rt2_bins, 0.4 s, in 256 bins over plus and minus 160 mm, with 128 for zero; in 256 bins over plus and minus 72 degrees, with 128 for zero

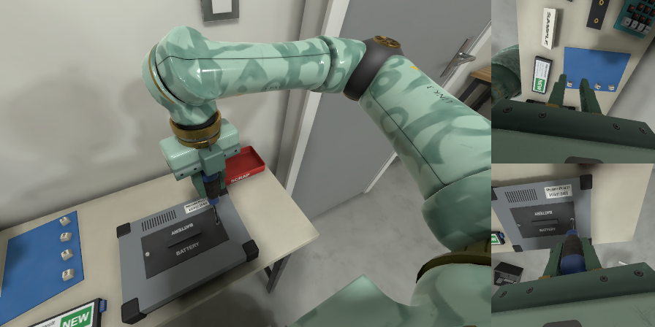R 398 -79 200, -4 0 -100, 13 -99 0, 29. L 443 360 169, 1 -1 -100, 100 0 1, 24. Base. Camera 166 -35 505, 61 -31 -73, -45 -89 0

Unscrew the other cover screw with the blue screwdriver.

0 130 127 129 128 128 210 254 128 128 128 128 128 128 198 128 128 128
